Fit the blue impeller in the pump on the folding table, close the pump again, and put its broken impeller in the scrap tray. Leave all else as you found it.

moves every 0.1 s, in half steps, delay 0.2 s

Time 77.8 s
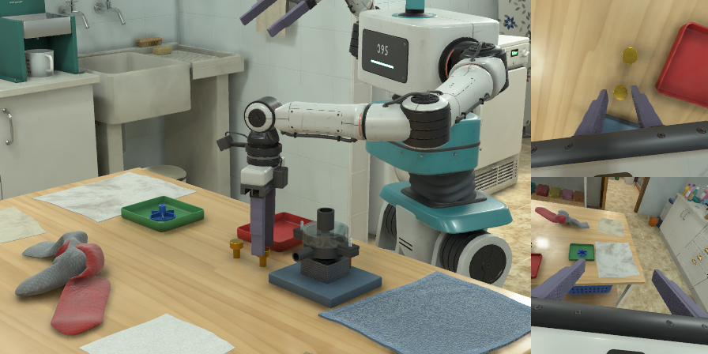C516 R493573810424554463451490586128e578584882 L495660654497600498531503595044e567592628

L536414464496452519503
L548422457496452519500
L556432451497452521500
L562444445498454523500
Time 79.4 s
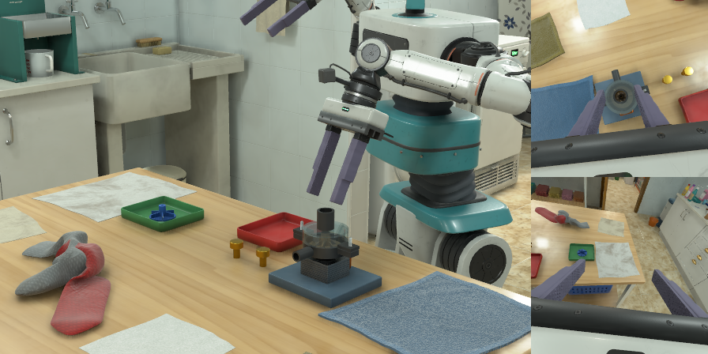C516 R493573810424554463451490586128e578584882 L522629629465590475443500582055e614582616

L500536500
L501528502
L500516500
hold
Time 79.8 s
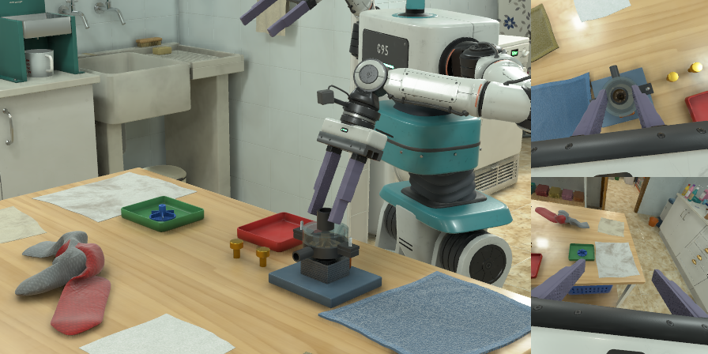C516 R493573810424554463451490586128e578584882 L522638629465591475443501582047e615584616

hold
L500498500500500500476
hold
hold
hold
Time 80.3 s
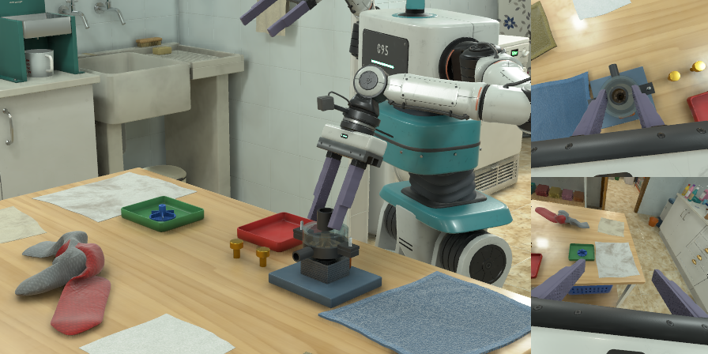C516 R493573810424554463451490586128e578584882 L522640629465591475443500582047e615585616

hold
hold
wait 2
L500482500500500500490
L500462500
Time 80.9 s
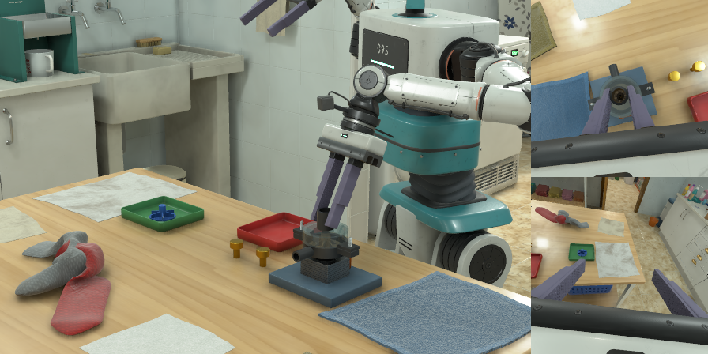C516 R493573810424554463451490586128e578584882 L522640629465591475443500582031e615585616

L497448499
L492446498
Re500498500 L471448495e467484498
L448456491
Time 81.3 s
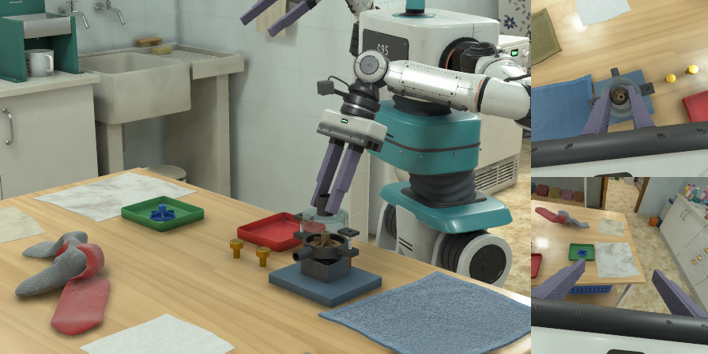C516 R493573810424554463451490586128e578584882 L521630629465591475443500582030e613583616

L425478487
L408502484
L405524483
L408540484
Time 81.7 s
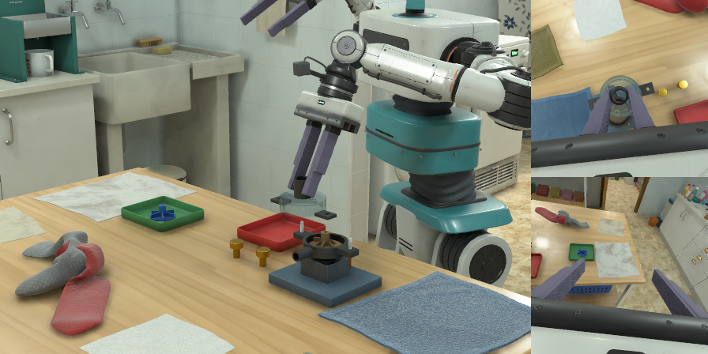C516 R493573810424554463451490586128e578584882 L509624627466591476443500582030e602581616

L416556485
L425568487
L437580488
L450588490
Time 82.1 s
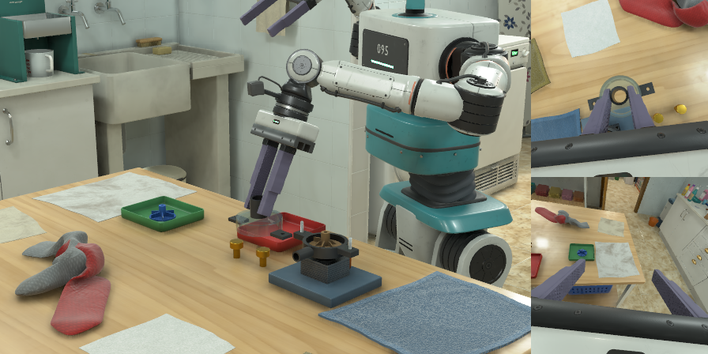C516 R493573810424554463451490586128e578584882 L488636623466591476443501582030e583586620

L464588492
L478582495
L490566499
L497550499e501510502
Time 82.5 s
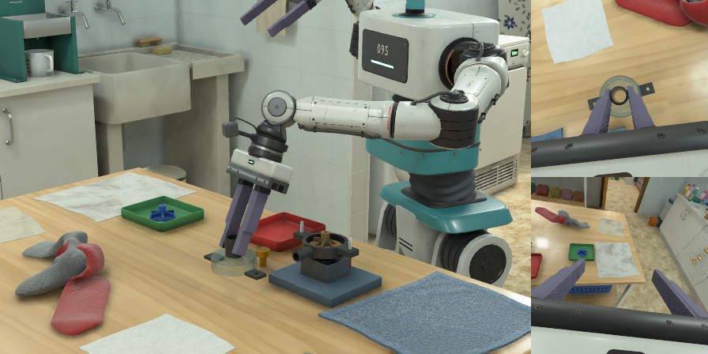C516 R493573810424554463451490586128e578584882 L479654622466591476443501582030e576593624

L500534500e503506501
L500522500
L500512500
hold
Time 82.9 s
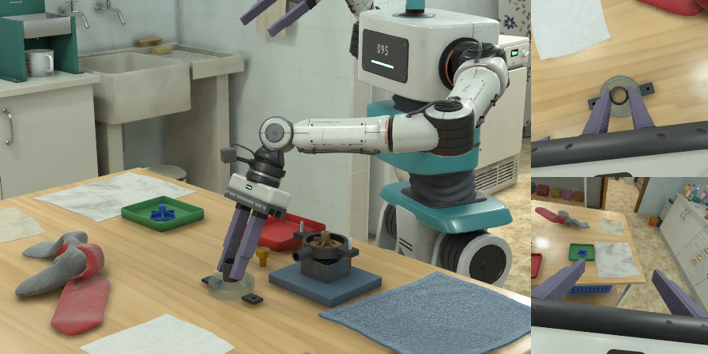C516 R493573810424554463451490586128e578584882 L479662622465591475443500582030e576595624

hold
hold
L500500500
hold
hold
hold
L500500500500500500519
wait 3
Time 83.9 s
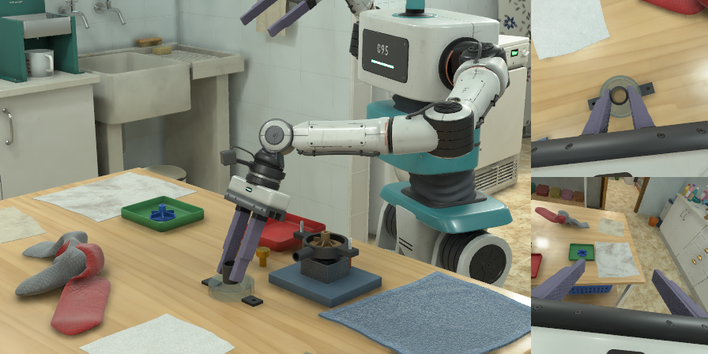C516 R493573810424554463451490586128e578584882 L479662622465591475443500582030e576595624

hold
hold
L500484500
L503464501
L513444501
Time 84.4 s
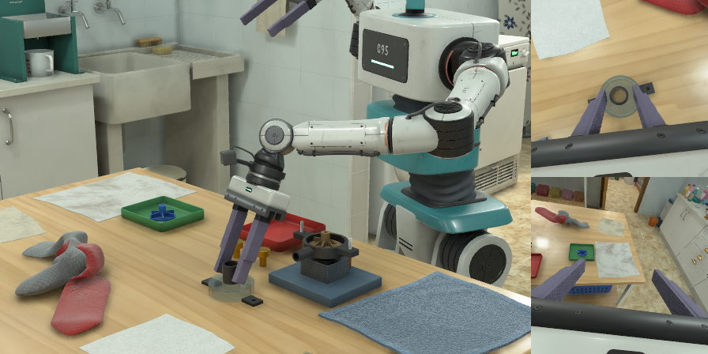C516 R493573810424554463451490586128e578584882 L479662622465591475443500582049e576595624

L527434504502500499500
L550432508503498498500
L573440512502498496500
L586452515502498496500
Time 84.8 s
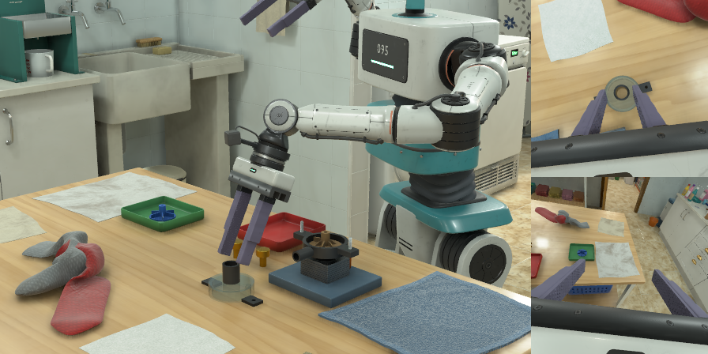C516 R493573810424554463451490586128e578584882 L483649622465591476443500582049e581590621

L593462518502498496500
L597470517504496495500
L595476517
L586480515502498496500
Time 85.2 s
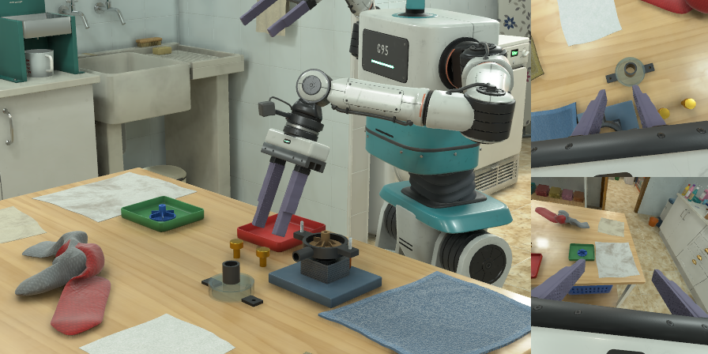C516 R493573810424554463451490586128e578584882 L499640625467591476442500581049e593587618

L573484512502498496500
L552488509502498496500
L535490506
L517494503
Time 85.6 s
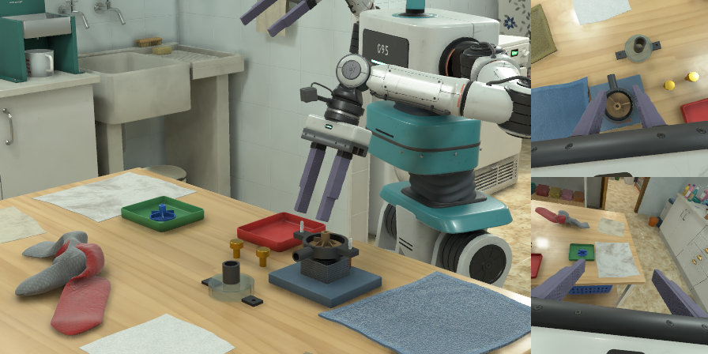C516 R493573810424554463451490586128e578584882 L518635628469592477440500580049e608584616

hold
hold
hold
L500520500502500499480
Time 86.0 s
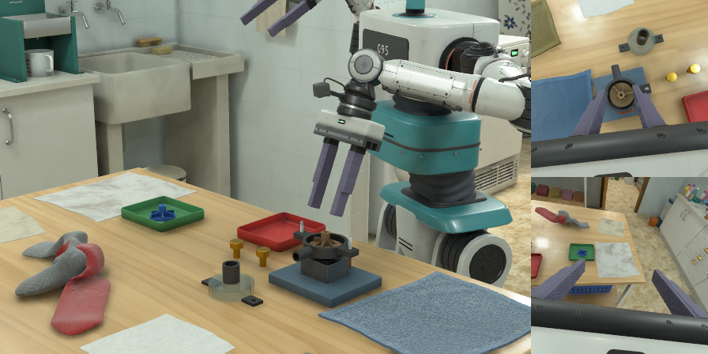C516 R493573810424554463451490586128e578584882 L523633629470593477440500580049e611584616

L499540498
L499546498
L500542500
L500536500
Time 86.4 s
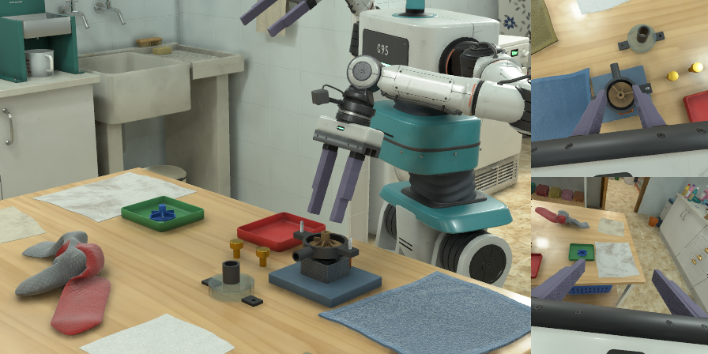C516 R493573810424554463451490586128e578584882 L522638629471593478440500580049e611585616

L500528500
L500514500
hold
hold
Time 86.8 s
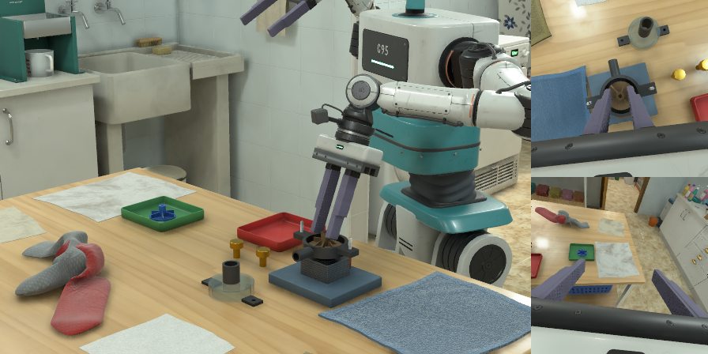C516 R493573810424554463451490586128e578584882 L522646629471593478440500580029e612586616

L500500500500500500470
hold
hold
hold
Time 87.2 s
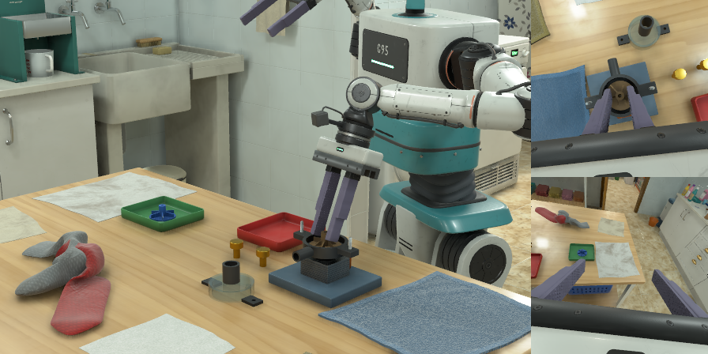C516 R493573810424554463451490586128e578584882 L522646629471593478440500580029e612586616

hold
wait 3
L499490498e497490499
L499480498
L499468498
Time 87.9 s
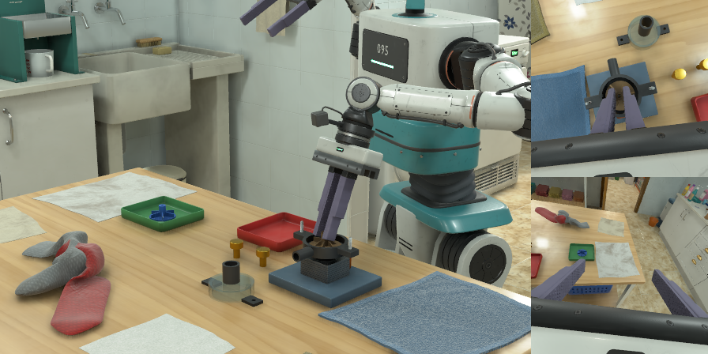C516 R493573810424554463451490586128e578584882 L522646629471593478440500580014e612586616

L499460498
L500456500
L500446500
L500446500
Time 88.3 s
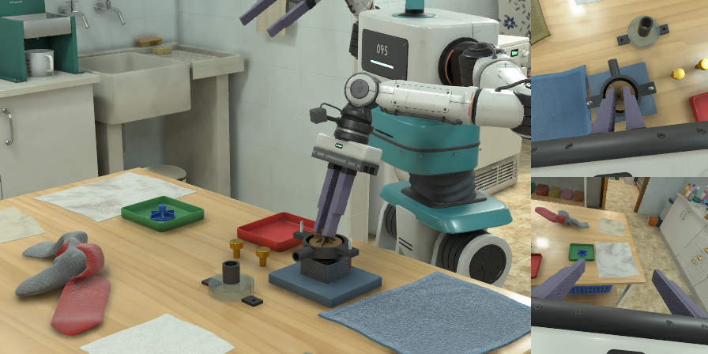C516 R492573810424554463451490586128e578584882 L522644629472594479440500580014e612585616

R502500503 L501458502
L502490503
L499512498
hold
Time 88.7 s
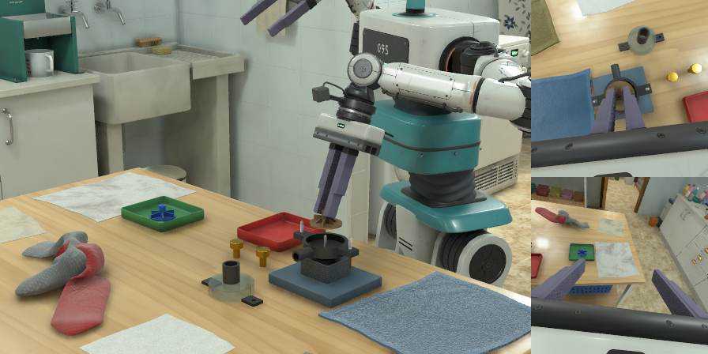C516 R493573810424554463451490586128e579584882 L523635629470593478440500580014e612583616

hold
L495488518500506500500
L488478537500512500500
L481482563500518500500
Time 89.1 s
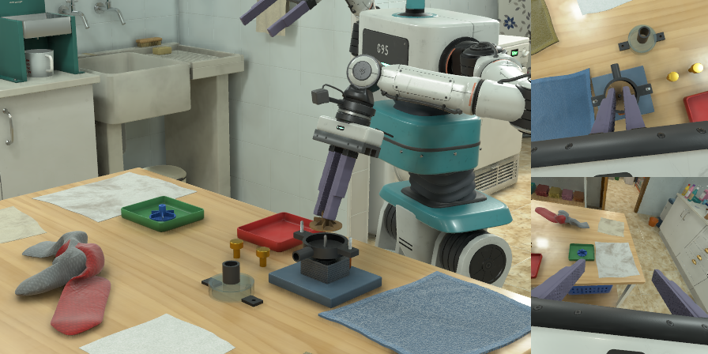C516 R493573810424554463451490586128e579584882 L522636629471593478440500580014e611583616

L477494585500522500500
L473506597500524500500
L472512600500526500500e435504507
L472518600500526500500e430502510
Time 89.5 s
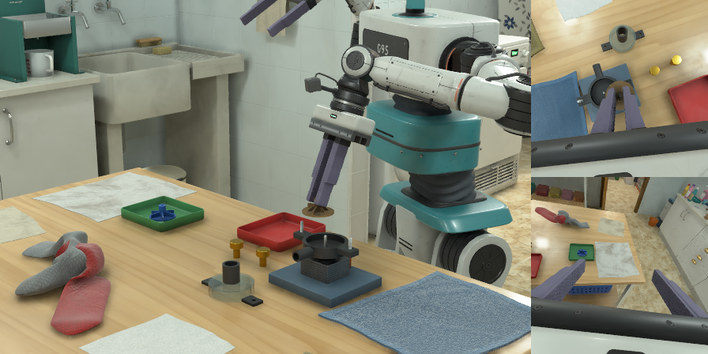C516 R493573810424554463451490586128e578584882 L518633644468593482452500588014e600584617

Re498504501 L472522600500526500500
L474528599502526499500
L474530596503526501500
L476540595503526501500
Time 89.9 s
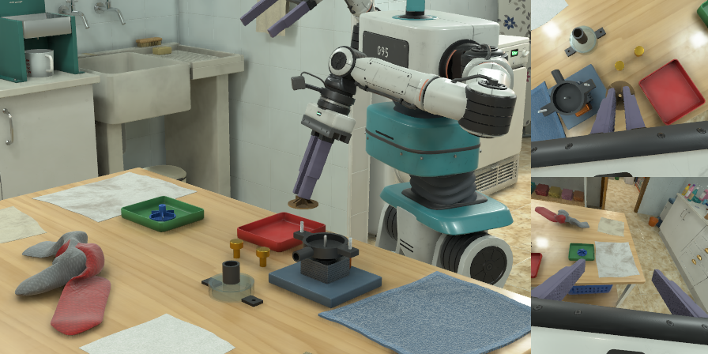C516 R493574810424554463451490586128e578584882 L513637663466593487468501595014e588585619

L475544590501526502500
L477550582500524500500
L482556571500522500500
L487556549501520502500
